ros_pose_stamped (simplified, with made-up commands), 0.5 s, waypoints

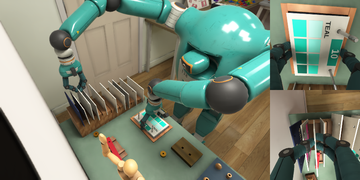R 592 -292 968, -1 0 -100, -100 1 1, 0, tips 0 -7 144, 12 7 146, -12 7 146. L 351 -44 784, 1 -3 -100, 100 1 1, 104, tips 0 63 145, 12 -58 147, -12 -58 147. Base. Camera 728 307 1472, -45 -58 -68, -78 62 -1
right_pose: {position: {x: 0.5921, y: -0.2924, z: 0.9681}, orientation: {x: 0.705, y: -0.710, z: -0.003, w: 0.002}}
right_gripper: {position: 0.0000}
right_thumb: {thumb_x: 0.0000, thumb_y: -0.0070, thumb_z: 0.1443}
right_index: {index_x: 0.0115, index_y: 0.0067, index_z: 0.1459}
right_middle: {middle_x: -0.0115, middle_y: 0.0070, middle_z: 0.1461}
left_pose: {position: {x: 0.3507, y: -0.0437, z: 0.7840}, orientation: {x: 0.704, y: 0.710, z: -0.010, w: 0.014}}
left_gripper: {position: 0.1039}
left_thumb: {thumb_x: 0.0000, thumb_y: 0.0629, thumb_z: 0.1454}
left_index: {index_x: 0.0115, index_y: -0.0581, index_z: 0.1466}
left_middle: {middle_x: -0.0115, middle_y: -0.0581, middle_z: 0.1470}
base: {forward: 0.0000, left: 0.0000, turn_left: 0.000}

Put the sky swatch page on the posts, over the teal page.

right_pose: {position: {x: 0.5850, y: -0.2463, z: 1.0575}, orientation: {x: 0.700, y: -0.714, z: -0.018, w: 0.016}}
right_thumb: {thumb_x: 0.0000, thumb_y: 0.0168, thumb_z: 0.1296}
right_index: {index_x: 0.0115, index_y: -0.0120, index_z: 0.1362}
right_middle: {middle_x: -0.0115, middle_y: -0.0130, middle_z: 0.1361}
left_pose: {position: {x: 0.3523, y: -0.0490, z: 0.8303}, orientation: {x: 0.711, y: 0.700, z: 0.031, w: 0.061}}
left_gripper: {position: 0.1206}
left_thumb: {thumb_x: 0.0000, thumb_y: 0.0701, thumb_z: 0.1454}
left_index: {index_x: 0.0115, index_y: -0.0679, index_z: 0.1466}
left_middle: {middle_x: -0.0115, middle_y: -0.0670, middle_z: 0.1470}
base: {forward: -0.0001, left: 0.0000, turn_left: 0.000}
